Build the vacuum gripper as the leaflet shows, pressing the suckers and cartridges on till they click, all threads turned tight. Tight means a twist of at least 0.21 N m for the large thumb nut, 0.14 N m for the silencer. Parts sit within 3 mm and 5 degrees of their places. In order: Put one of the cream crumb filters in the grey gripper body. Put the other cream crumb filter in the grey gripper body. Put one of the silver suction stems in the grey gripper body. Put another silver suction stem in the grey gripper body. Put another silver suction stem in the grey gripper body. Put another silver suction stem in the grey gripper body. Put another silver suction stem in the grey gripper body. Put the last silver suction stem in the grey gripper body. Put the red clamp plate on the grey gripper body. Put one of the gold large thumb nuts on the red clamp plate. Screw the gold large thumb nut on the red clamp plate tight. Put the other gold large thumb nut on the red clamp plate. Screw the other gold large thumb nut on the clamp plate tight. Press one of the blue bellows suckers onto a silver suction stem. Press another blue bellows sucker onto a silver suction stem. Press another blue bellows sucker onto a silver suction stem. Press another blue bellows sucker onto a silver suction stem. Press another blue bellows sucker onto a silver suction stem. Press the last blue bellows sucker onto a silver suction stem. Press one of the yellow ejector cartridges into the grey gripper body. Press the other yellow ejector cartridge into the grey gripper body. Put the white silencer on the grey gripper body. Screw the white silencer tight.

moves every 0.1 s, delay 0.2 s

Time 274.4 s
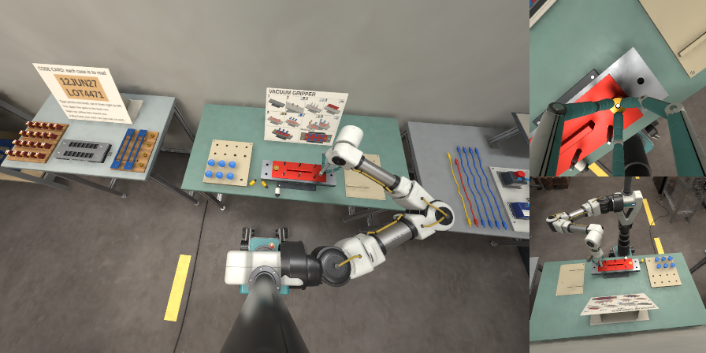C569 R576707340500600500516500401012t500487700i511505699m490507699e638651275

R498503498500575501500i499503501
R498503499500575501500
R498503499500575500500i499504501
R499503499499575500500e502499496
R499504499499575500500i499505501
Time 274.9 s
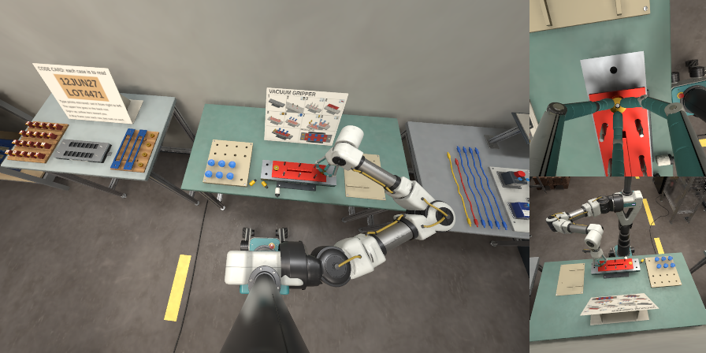C569 R576707340500600500424500435012t500487700i511504699m490506699e638651275

R499504499500576500500
R499504499500576500500m498500502
R498503499500576500500i500505502
R499504499499575500500i500506502e501500498
R498504498499575500500e501499498
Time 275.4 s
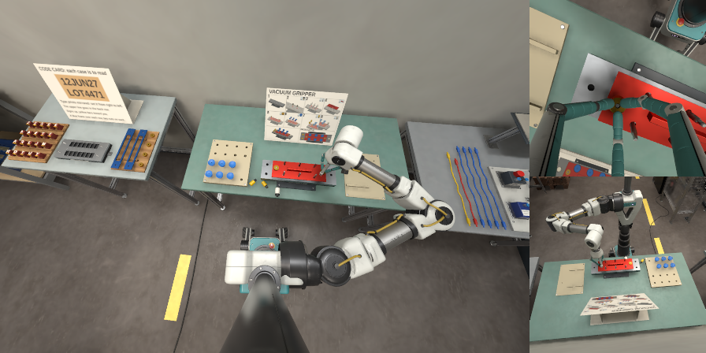C569 R576708341500600501405500532012t500487700i511505699m490506699e638651275

R499504499499575500500m498500501e502497496
R499504499500575500500i500507501
R499504499500575500500
R499504499500575500500i501507501
R499504499499576501500
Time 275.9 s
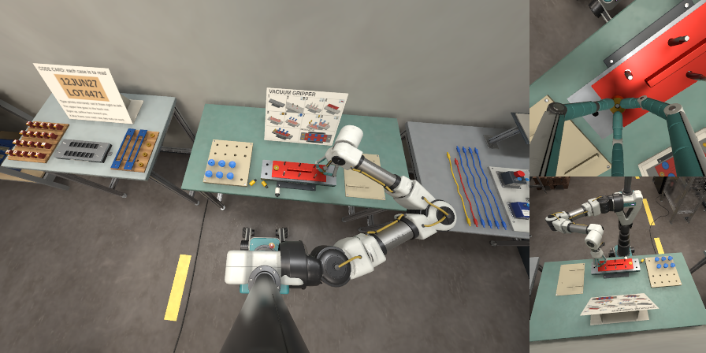C569 R576708341500600500478500598012t500487700i510506699m489506699e638650275

R499504498499576501500
R499504498500576501500i503504502e502499495
R499504498500575500500
R499504498500575500500i503503502
R499504499499575500500i504502502
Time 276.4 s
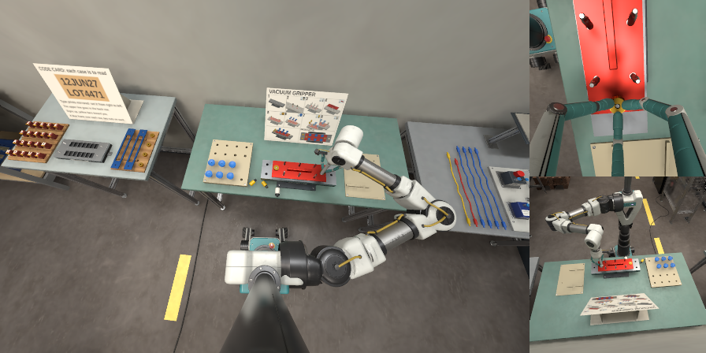C569 R576708341500600501573500569012t500487700i509508699m489507699e638650275

R499504499499575500500
R498504498499563500500
R498504498500541500500i504501502
Ri505501502
R499504498500508501500m497498502
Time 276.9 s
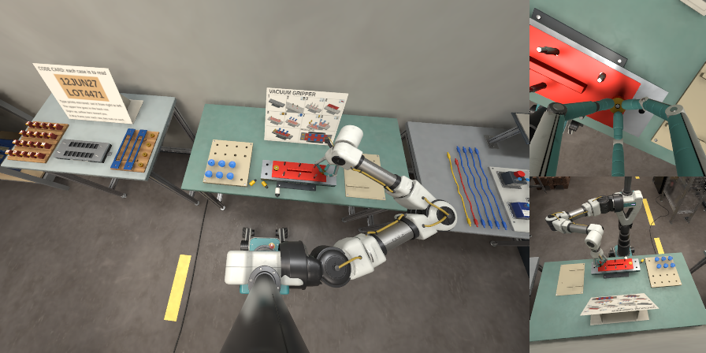C569 R576708340500600500598500480012t500487700i510508699m490507699e638649275

Ri505501502
Ri505500502
R498504499m496498501
R498501499500498500500
R498499499500491500500
R498498499500472500500i505500501e501496497
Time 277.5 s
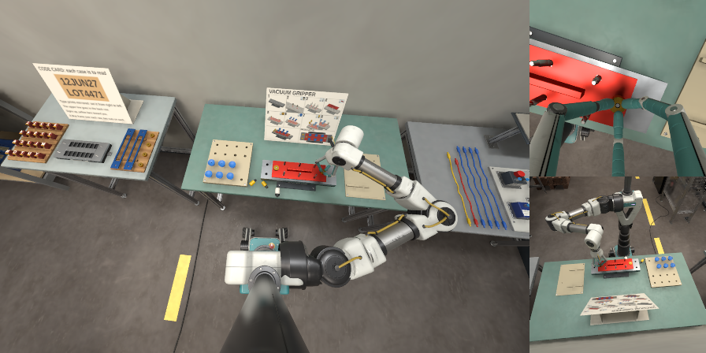C569 R576708340500600500595500469012t500487700i511507700m490507700e638649275

R498498499500452500500m496499501
R499499499500437500500i504499501
R499499499500429500500i498499499m499501500
R499499499500427500500i496499499m501501500
R499499499500426500500m501502500
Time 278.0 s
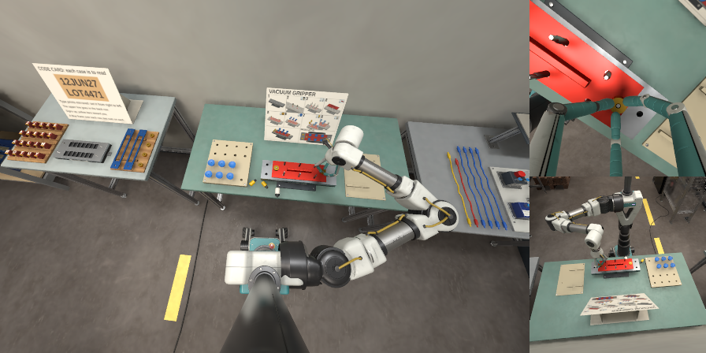C569 R576707340500600500599500511016t500487700i515507701m486504700e638648274

R499499499500425500500m502502500e501502498
R499499499500425500500
R499499499500425500500m502501500
R499499499500426500500m502500499
R499499499500426500500e500500499
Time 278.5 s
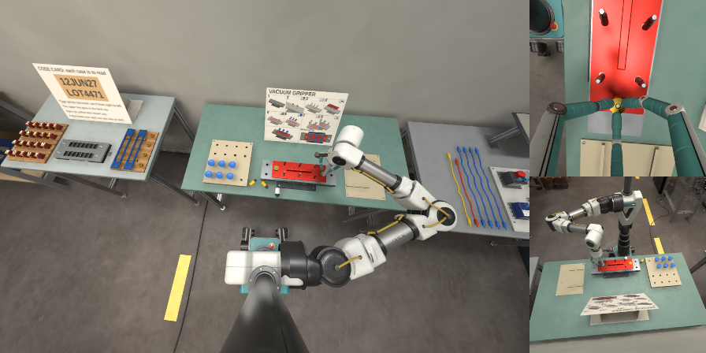C569 R576707340500600500541500591013t500487700i511506700m488506700e638649274

R499499499500426500500
R498499499500425500500
R498498499500425500500m499500500
R499499499501425500500
R499499499501426500500e501501497
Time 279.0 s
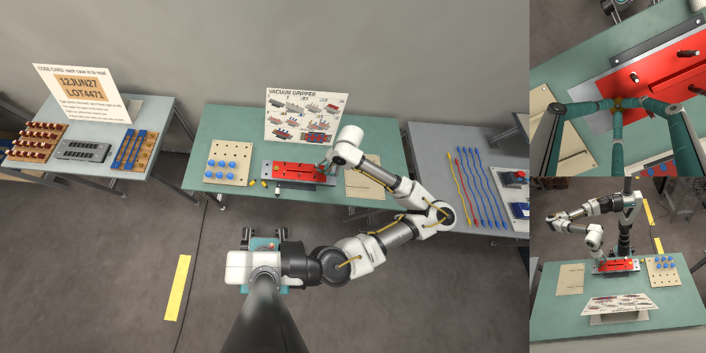C569 R576707340500600500443500582012t500487700i511506700m490506699e638650274

R499499499501426500500
R499498499500426499500
R499499499500425499500
R499499499500425500500
R499499499500425500500e501501498
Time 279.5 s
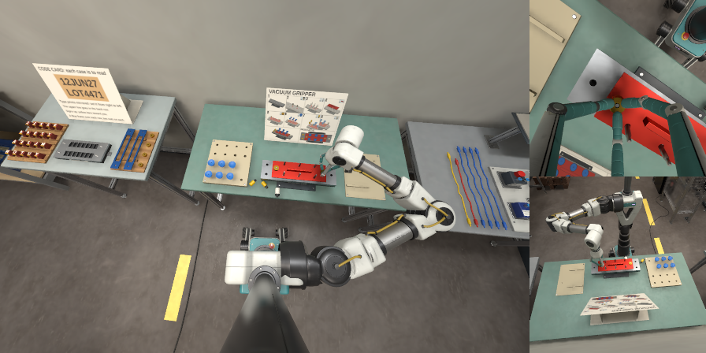C569 R576707340500600500400500493013t500487700i511506700m489506699e638650274

R499499499500426500500
R499498499501426500500
R499499499500426500500
R499499499500425500500e502500496
R499499499500425500500
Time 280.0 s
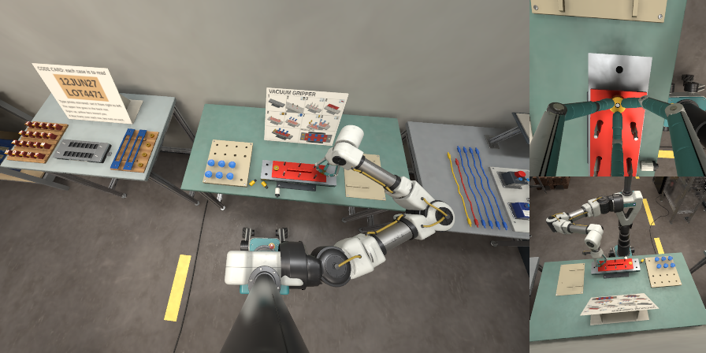C569 R576707340500600500456500410013t500487700i511506700m489506699e638651275

R498498499501425500500
R498499499501431500500
R499502499
R499505499500485500500
R499504499500521500500
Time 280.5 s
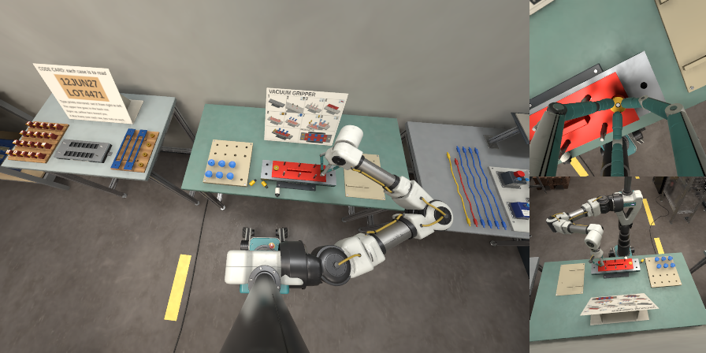C569 R576708340500600500554500416013t500487700i511506700m489506699e638652275

R499504499500548500500
R498504499500565500500e501500498
R498504499499572500500m500500501e502498497
R498504499499574500500e502498497
R499504499500575501500i500502501e501498496
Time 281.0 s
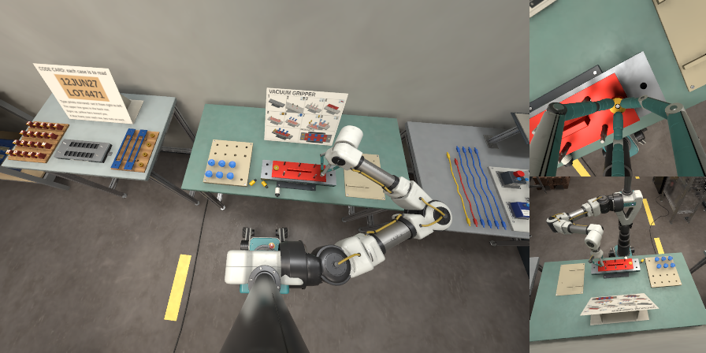C569 R576708341500600501535500406012t500487700i511505699m489507699e638652276

R499504498500575500500m499499501
R499504498500575500500i499503501
R499504499500575500500m498499502
R499504499500576500500
R499504499500576500500i499504502m498499502
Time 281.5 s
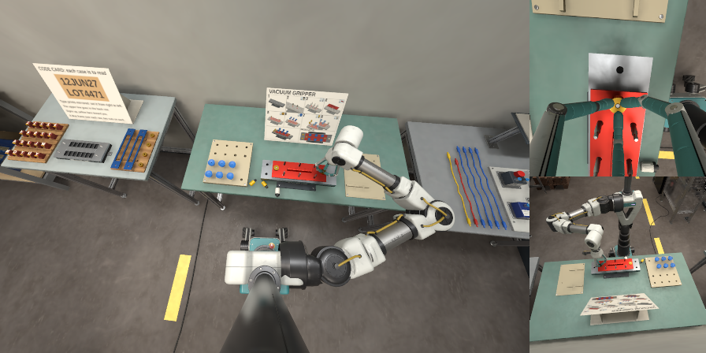C569 R576708341500600500439500421012t500487700i511505699m490507699e638651275

R499504498499576500500e502499496
R499504498499575500500e502498496
R499504499499575500500i499505501m497499501e501499498
R499504499500575500500i499505501e502500496
R499504499500575500500e502500496
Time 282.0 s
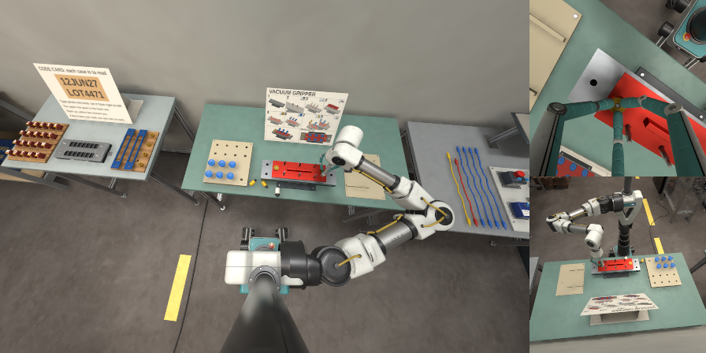C569 R576708341500600500401500512012t500487700i511505700m490506700e638651275

R499504499500575500500i499506501e501499497
R499504499499575500500
R499504499499576500500i500506501
R499504499500576500500
R499504499500576500500
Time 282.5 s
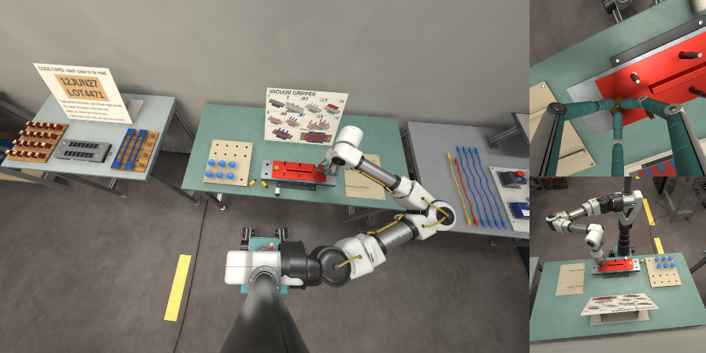C569 R576708341500600500459500591012t500487700i510506699m489506700e638650275

R499504499500575500500t500501499
R499504499500575501500i502505501e502498495
R499504498500575501500
R499504498500575501500
R499504498499575500500t500499501i503503502
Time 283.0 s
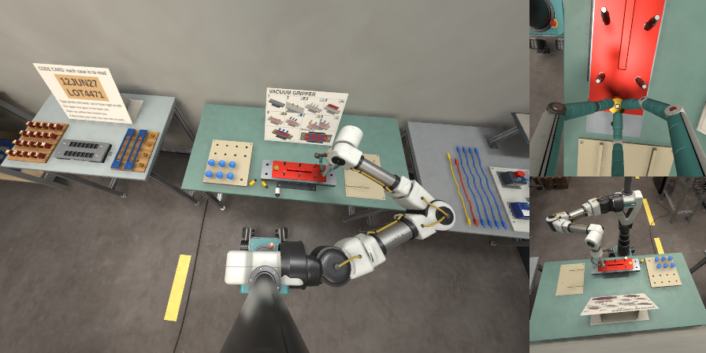C569 R576708341500600500557500582011t500488699i509507699m489506699e638650275

R499504499499575500500
R499504499499572500500i503502502
R499504498500553500500i503501501
R498504498500531500500m498498501
hold
